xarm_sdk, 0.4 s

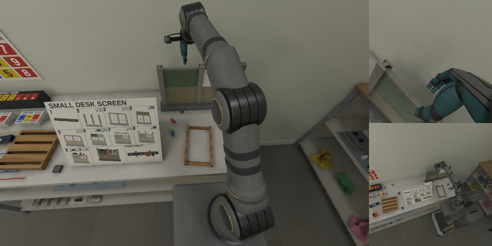R 624 117 325, 1 0 -100, 100 4 1, 43, tips 13 12 105, 18 68 105, 3 67 105. Base. Camera 13 155 694, 59 -4 -81, -6 -100 0
arm.set_servo_cartesian([624.4, 117.3, 325.1, 179.6, -0.1, 92.0])
arm.set_gripper_position(457)
arm.move_thumb(12.7, 11.6, 104.9)
arm.move_index(17.6, 67.6, 105.4)
arm.move_middle(3.0, 67.4, 105.5)
base.move(0.0, 0.0, 0.0)

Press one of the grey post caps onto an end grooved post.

arm.set_servo_cartesian([620.7, 110.2, 330.7, 179.7, 0.1, 92.2])
arm.set_gripper_position(462)
arm.move_thumb(12.8, 11.0, 104.9)
arm.move_index(17.6, 67.4, 105.4)
arm.move_middle(3.0, 67.6, 105.4)
base.move(0.1, 0.0, 0.0)
